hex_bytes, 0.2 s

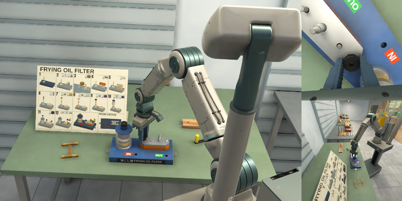R 7 976 1220, 0 100 -1, -58 -1 -81, 27. Base. Camera 1060, 2 54 84, 100 -4 0

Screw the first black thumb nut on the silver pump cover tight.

8008017F48008008009C4800800800
